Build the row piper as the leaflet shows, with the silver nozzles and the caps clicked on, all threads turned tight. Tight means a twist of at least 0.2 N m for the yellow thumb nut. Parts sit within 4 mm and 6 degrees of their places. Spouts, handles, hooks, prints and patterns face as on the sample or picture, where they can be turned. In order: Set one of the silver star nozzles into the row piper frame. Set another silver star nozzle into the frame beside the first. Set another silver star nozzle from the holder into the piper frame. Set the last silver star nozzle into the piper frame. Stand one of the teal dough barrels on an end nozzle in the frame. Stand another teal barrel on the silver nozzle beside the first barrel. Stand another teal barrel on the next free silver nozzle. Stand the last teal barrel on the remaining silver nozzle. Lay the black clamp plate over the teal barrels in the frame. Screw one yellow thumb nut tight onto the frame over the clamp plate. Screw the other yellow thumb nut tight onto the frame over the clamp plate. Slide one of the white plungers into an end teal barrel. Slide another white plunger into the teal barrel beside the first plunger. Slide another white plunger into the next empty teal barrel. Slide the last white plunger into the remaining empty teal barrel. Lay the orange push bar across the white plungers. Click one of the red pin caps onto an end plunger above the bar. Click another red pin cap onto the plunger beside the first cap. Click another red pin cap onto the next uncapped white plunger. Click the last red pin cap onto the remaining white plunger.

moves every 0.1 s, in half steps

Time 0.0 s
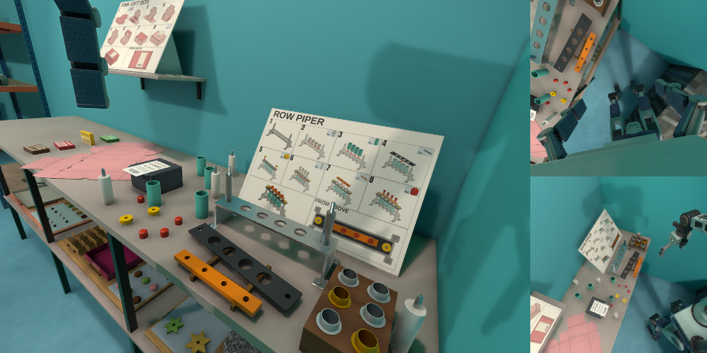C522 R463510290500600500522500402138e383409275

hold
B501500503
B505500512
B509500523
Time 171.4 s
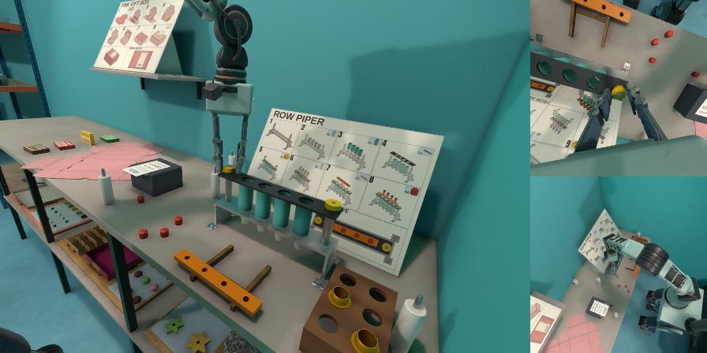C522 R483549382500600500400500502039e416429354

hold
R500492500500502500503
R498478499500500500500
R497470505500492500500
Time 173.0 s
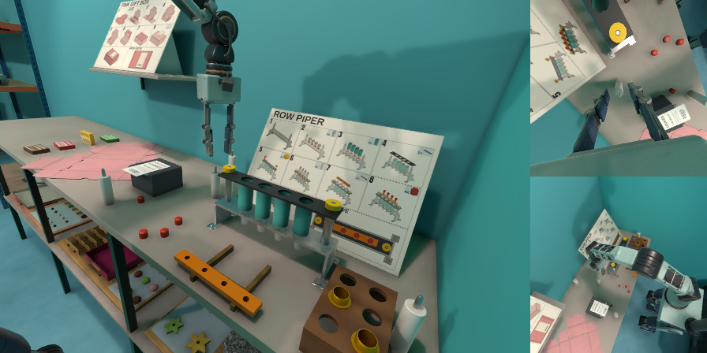C522 R472547407500600500422500438044e414432359

R484520539500466500500
R488522530503472499500
R491522520503478499500
R495516509500484500500
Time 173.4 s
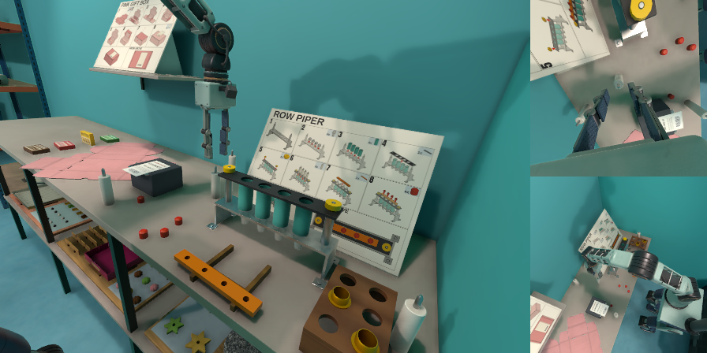C522 R469552415500600500440500420044e415435362

R498510504500490500500
R499508502
R500504500500498500500
hold
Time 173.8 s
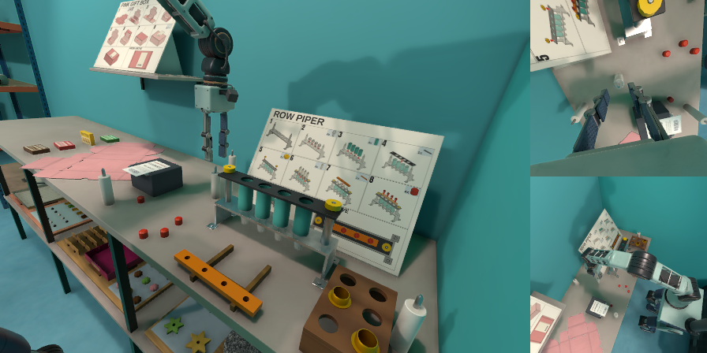C522 R468553415500600500444500417044e416436362

hold
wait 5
R500502500
hold
R500502500
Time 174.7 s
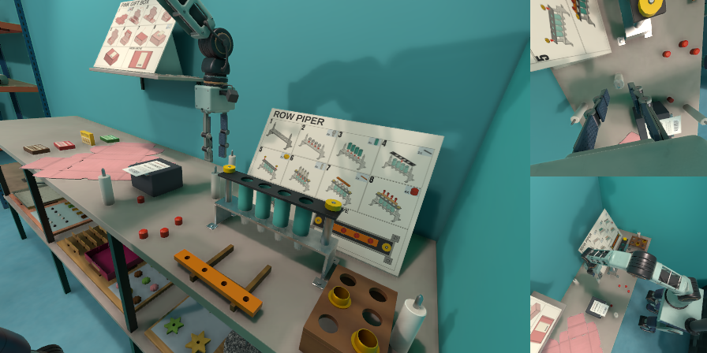C522 R468554415500600500444500417044e416436363

hold
hold
R500516500
R498532499
R498544499
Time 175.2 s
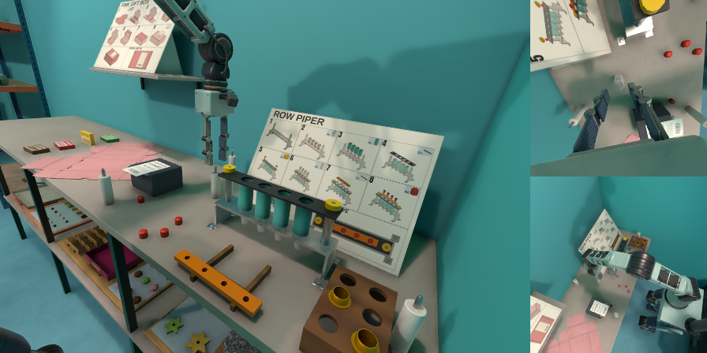C522 R468557415500600500444500417044e416438364

R500544500
R500544500
R502536501
R500526500
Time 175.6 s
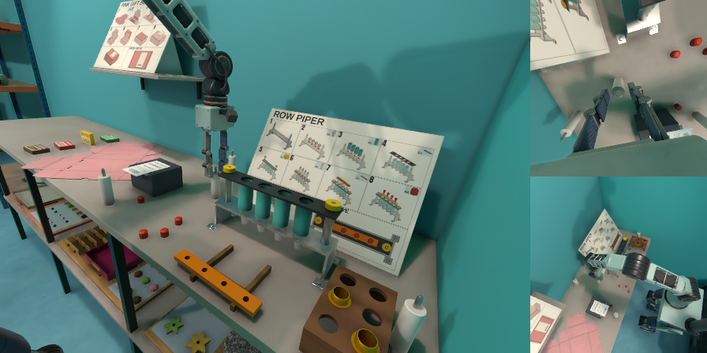C522 R468567415500600500444500417044e418442367

R499514502
R500508500
R500504500
R500502500
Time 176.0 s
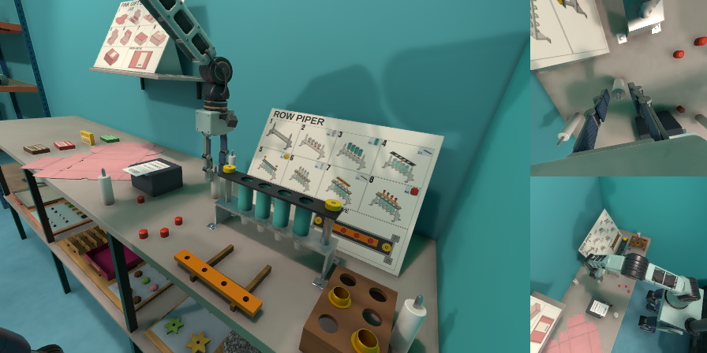C522 R468569415500600500444500417044e419443368

hold
R500500500500500500471
hold
hold
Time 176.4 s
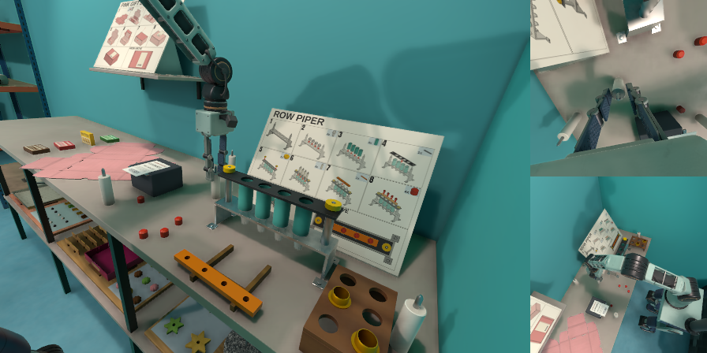C522 R468569415500600500444500417029e419443368

hold
hold
hold
hold
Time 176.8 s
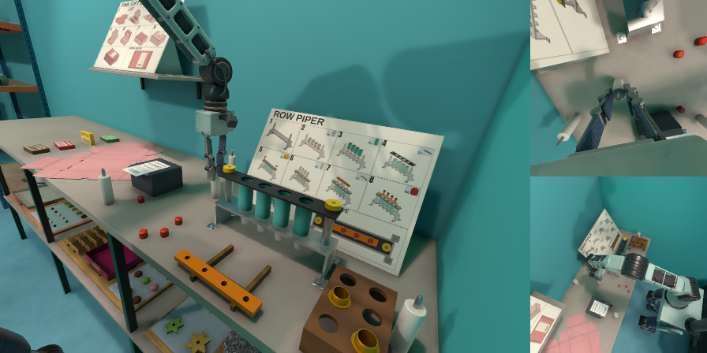C522 R468569415500600500444500417026e419443368

hold
R500496500
R500482500
R501464498
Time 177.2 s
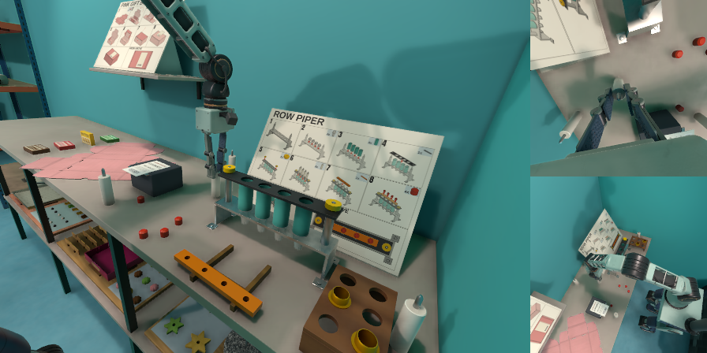C522 R468566415500600500444500417025e418442367

R503440495
R510418490
R519408478
R526410469
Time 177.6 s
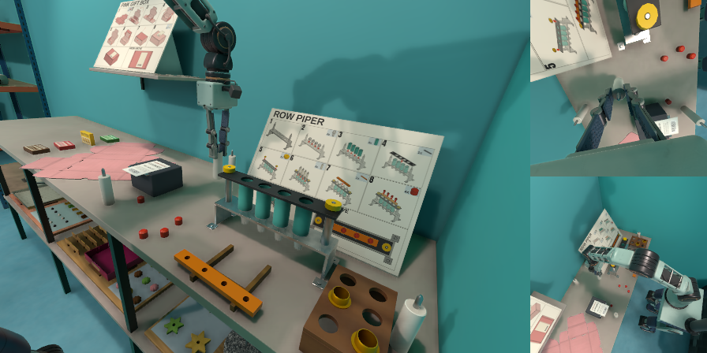C522 R471548412500600500444500417025e416434360

R538420459
R547428450
R557442440
R561454433
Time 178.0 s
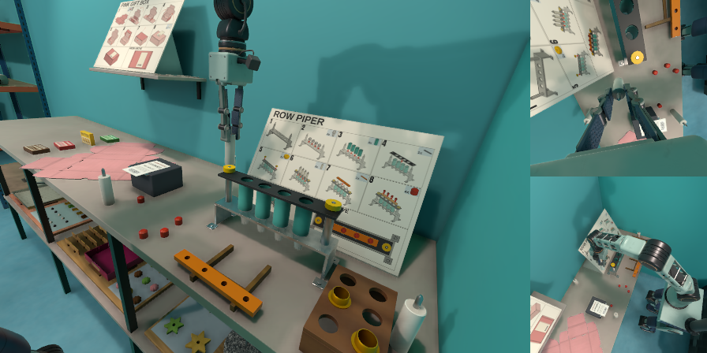C522 R482534400500600500444500417025e419427351

R566468429
R568476428
R569480426
R568482428
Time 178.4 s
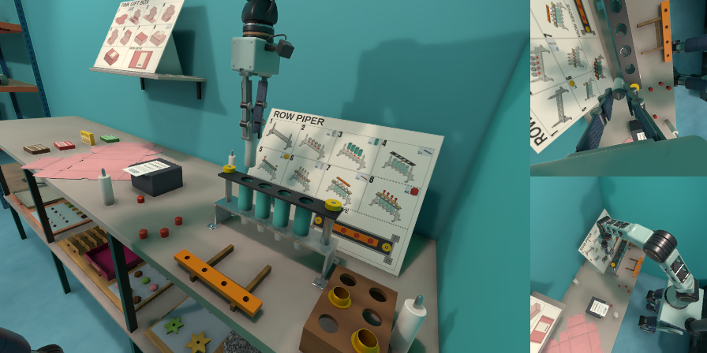C522 R497528384500600500444500417025e425425345

R568484428
R568484425
R568484425
R569486426e536510488
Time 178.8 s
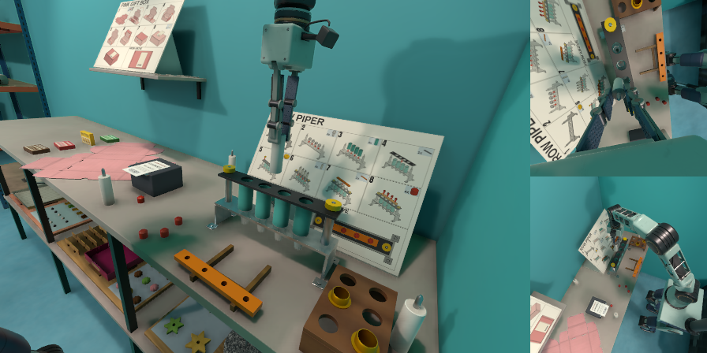C522 R512525368500600500444500417025e433425340

R568496428e540514490
R561506433e541516488
R547518450e533516493
R531526467
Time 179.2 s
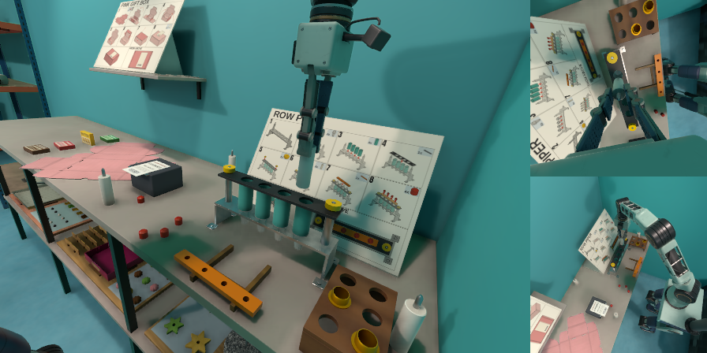C522 R524527355499600500444500417025e442429338

R515524485
R505516496
R501510498
R500506500
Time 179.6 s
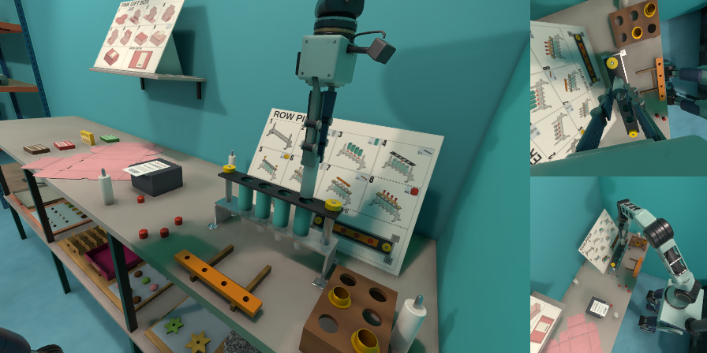C522 R525531353500600500444500417025e444430338

hold
hold
hold
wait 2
R502510501
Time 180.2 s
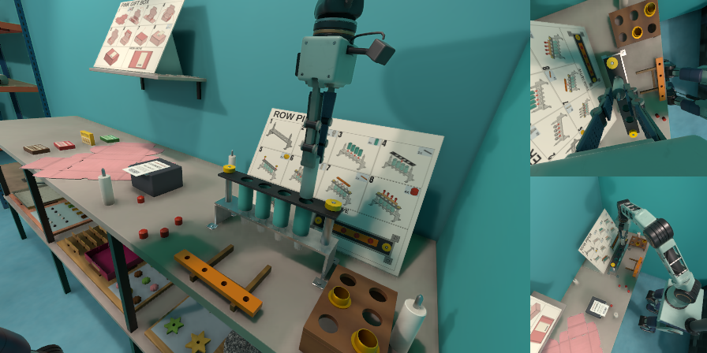C522 R525531354500600500444500417025e444430338

R502520501
R502524501
R500526500
R500540500
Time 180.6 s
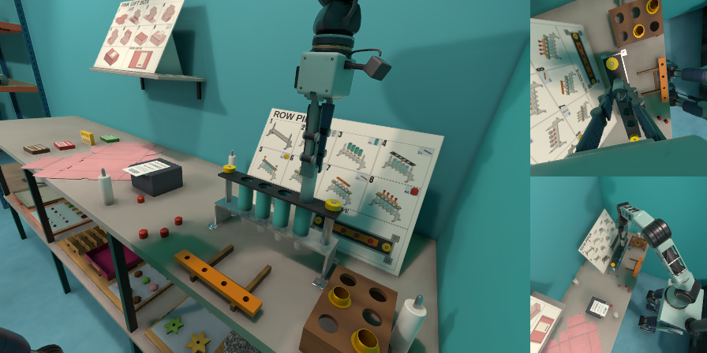C522 R525536354500600500444500417025e445432339

R500554500
R500560500
R500558500
R500542500
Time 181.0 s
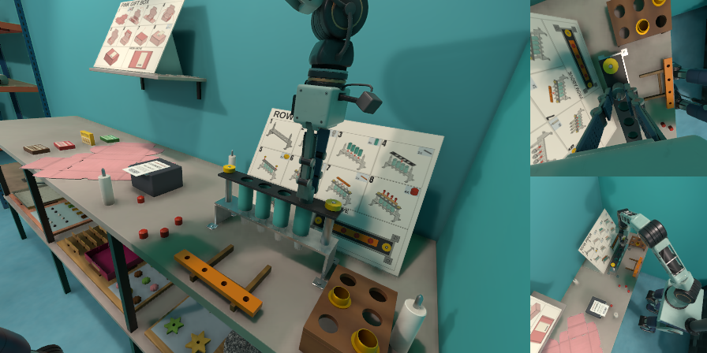C522 R525548354500600500444500417025e449436341

R500528500
R500514500
R500516500
hold
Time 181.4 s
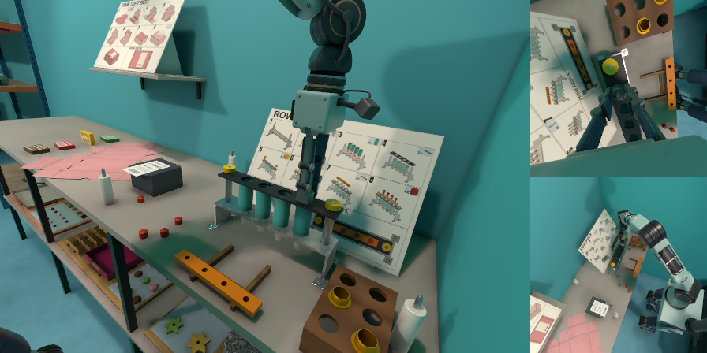C522 R525549354500600500444500417025e449437342

hold
R500510500
R500504500500500500512
hold
R500502500
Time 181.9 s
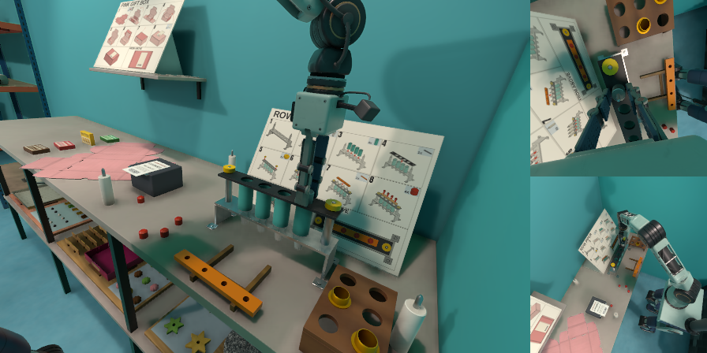C522 R525550354500600500444500417038e449437342

hold
R500494500
R500482500
R500464500500500500506
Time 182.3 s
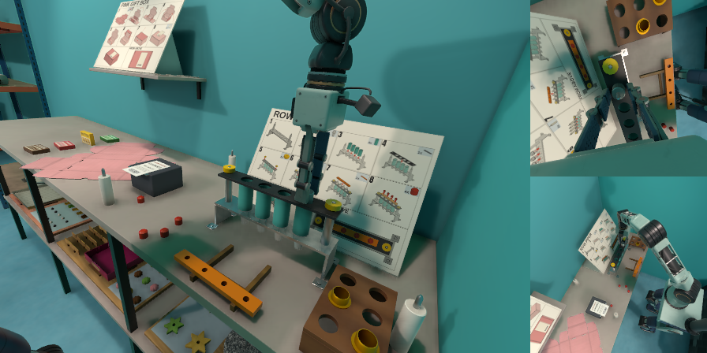C522 R525547354500600500444500417037e449436341

R501448498
R502446496
R511460483499500497500
R525482466497500496500
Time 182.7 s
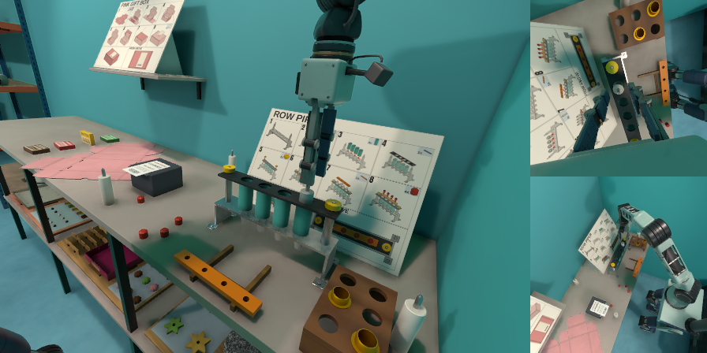C522 R527537351502600500444500417044e446432339

R540504442496502495500
R551522427496504495500
R557530419495502493500
R561530417495502493500
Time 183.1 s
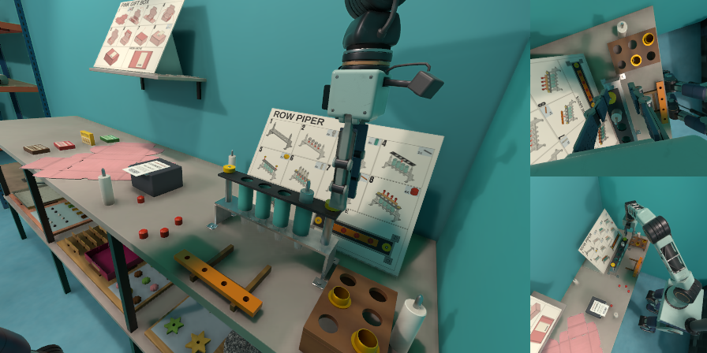C522 R537541338505600497443500418044e453436336

R558528418495504493500
R558528418494504490500
R557528419494502490500
R552528426495502493500
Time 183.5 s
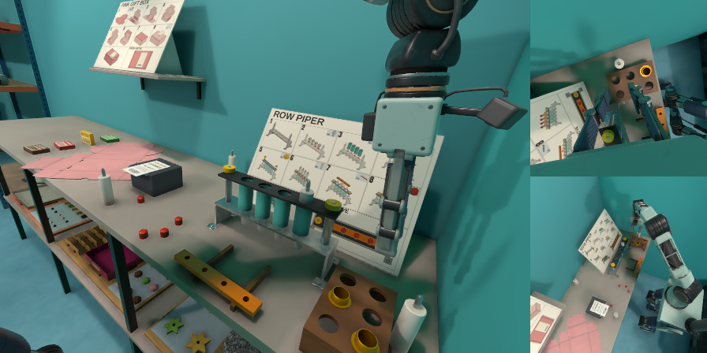C522 R551548317511599492441500420044e462442330

R541526440497502494500
R529522459497502494500
R516516479
R507512490
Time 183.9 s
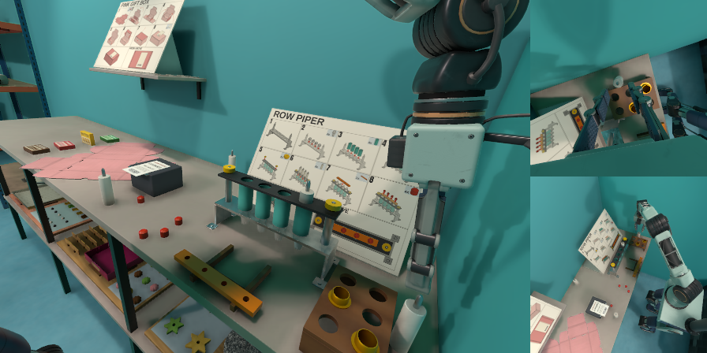C522 R556553309513599490440500420044e467447327

R504508497
R500504500
R500502500
hold
hold
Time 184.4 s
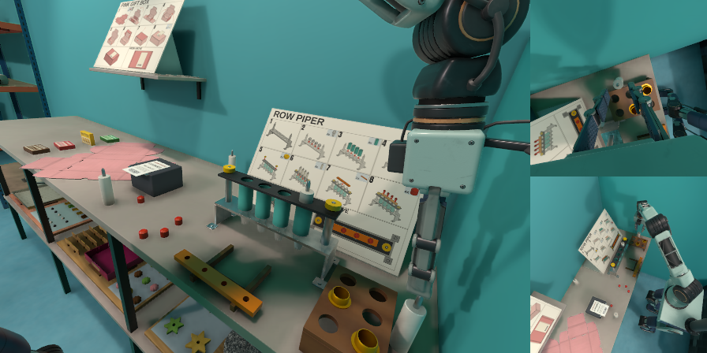C522 R557554309514599490440500420044e468447327

hold
hold
R503516499
R505532498
R508544498
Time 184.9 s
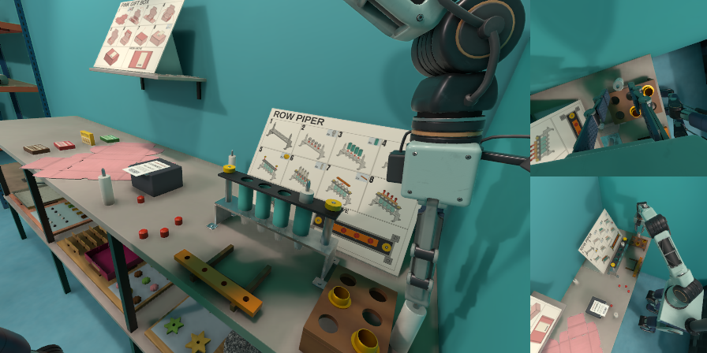C522 R557558309514599490440500420044e469449327

R506546497
R505542496
R505538496
R506526497
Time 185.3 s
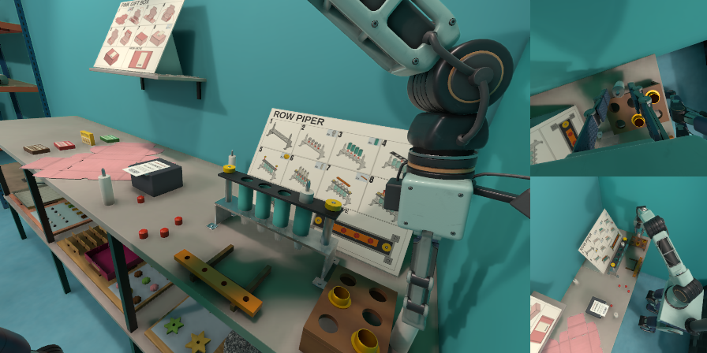C522 R558567308513599490440500420044e472455326

R503516499
R500508500
R500506500
hold
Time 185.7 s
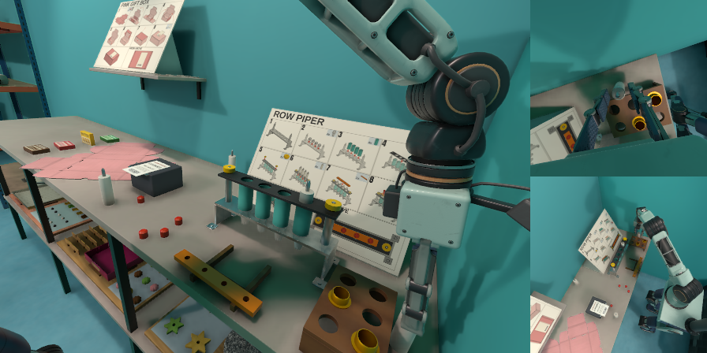C522 R559569308514599490440500420044e473456326

hold
R500500500498500499471
hold
R500500500500500500500
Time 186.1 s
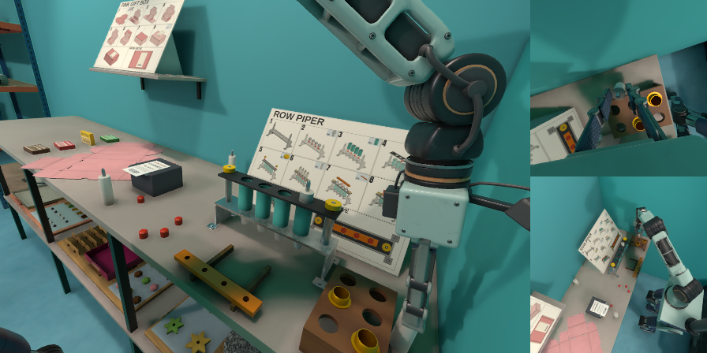C522 R559569308514598489440500420028e473456327

hold
hold
hold
hold
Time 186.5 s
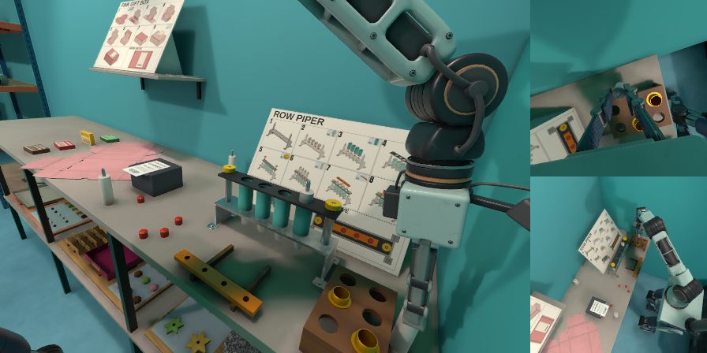C522 R559569308514598490440500420025e473456327

hold
R500496500
R500482500
R500462500
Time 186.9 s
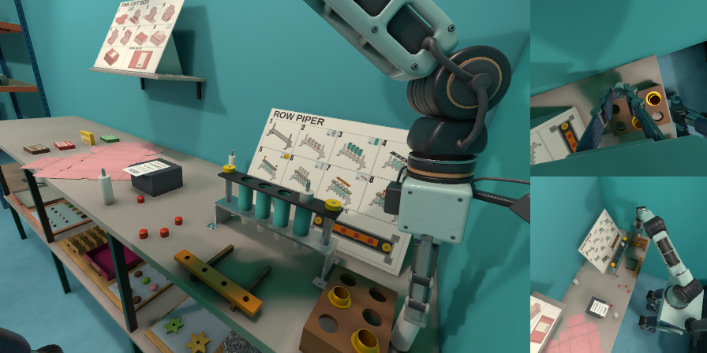C522 R559566308514598490440500420025e473455326

R499436502
R496414503e475462505
R493402505500498500500
R490398510
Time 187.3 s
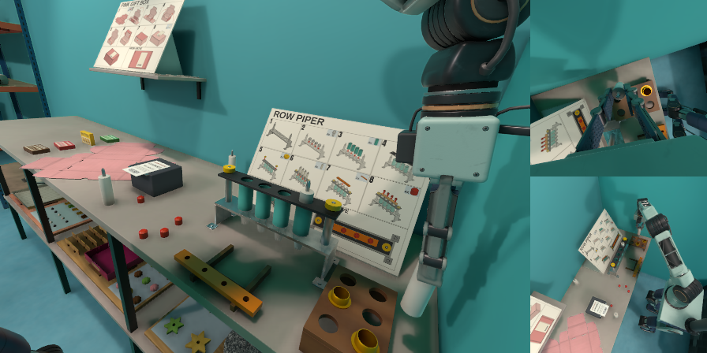C522 R558550309514598490440501420025e467447327

R489398512
R486400517
R481400522499498502500
R477402526
